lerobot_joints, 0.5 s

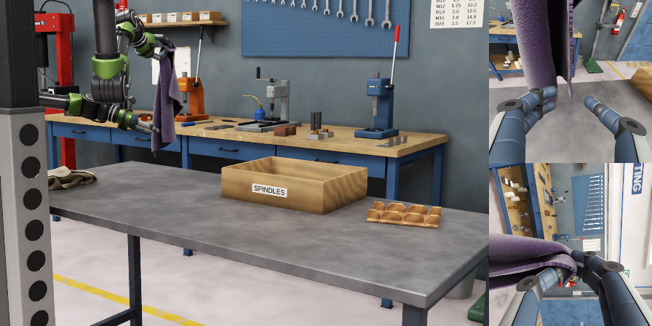R joints -36 3 130 -22 -92 22, 566 -3 485, 99 9 -7, 7 1 100, 0, tips 0 -6 145, 12 9 147, -12 5 147. L joints -29 -20 101 68 -28 32, 474 -8 186, 89 -20 -41, -22 -97 0, 40, tips 0 29 145, 12 -28 146, -12 -29 146. Torso joints 844. Base. Camera -1131 -1634 458, 79 59 -17, 60 -80 0
{"right_j1.pos": -36.5, "right_j2.pos": 3.0, "right_j3.pos": 130.4, "right_j4.pos": -22.0, "right_j5.pos": -91.6, "right_j6.pos": 22.1, "right_grip.pos": 0, "right_thumb_x.pos": 0.0, "right_thumb_y.pos": -6.0, "right_thumb_z.pos": 145.0, "right_index_x.pos": 11.5, "right_index_y.pos": 9.3, "right_index_z.pos": 147.3, "right_middle_x.pos": -11.5, "right_middle_y.pos": 5.3, "right_middle_z.pos": 146.7, "left_j1.pos": -28.7, "left_j2.pos": -19.9, "left_j3.pos": 100.7, "left_j4.pos": 67.7, "left_j5.pos": -27.6, "left_j6.pos": 32.0, "left_grip.pos": 32, "left_thumb_x.pos": 0.0, "left_thumb_y.pos": 28.8, "left_thumb_z.pos": 144.9, "left_index_x.pos": 11.5, "left_index_y.pos": -28.3, "left_index_z.pos": 146.5, "left_middle_x.pos": -11.5, "left_middle_y.pos": -28.9, "left_middle_z.pos": 146.3, "t1.pos": 844.2, "forward.pos": 0.0, "left.pos": 0.0, "turn_left.pos": 0.0}

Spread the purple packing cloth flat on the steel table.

{"right_j1.pos": -36.6, "right_j2.pos": 3.0, "right_j3.pos": 130.4, "right_j4.pos": -22.0, "right_j5.pos": -91.6, "right_j6.pos": 22.2, "right_grip.pos": 0, "right_thumb_x.pos": 0.0, "right_thumb_y.pos": 19.6, "right_thumb_z.pos": 129.7, "right_index_x.pos": 11.5, "right_index_y.pos": -13.4, "right_index_z.pos": 135.8, "right_middle_x.pos": -11.5, "right_middle_y.pos": -15.9, "right_middle_z.pos": 135.1, "left_j1.pos": -29.7, "left_j2.pos": -12.0, "left_j3.pos": 90.8, "left_j4.pos": 69.8, "left_j5.pos": -23.1, "left_j6.pos": 30.2, "left_grip.pos": 34, "left_thumb_x.pos": 0.0, "left_thumb_y.pos": 30.0, "left_thumb_z.pos": 145.3, "left_index_x.pos": 11.5, "left_index_y.pos": -29.5, "left_index_z.pos": 146.4, "left_middle_x.pos": -11.5, "left_middle_y.pos": -29.3, "left_middle_z.pos": 147.2, "t1.pos": 844.2, "forward.pos": 0.0, "left.pos": 0.2, "turn_left.pos": 0.0}
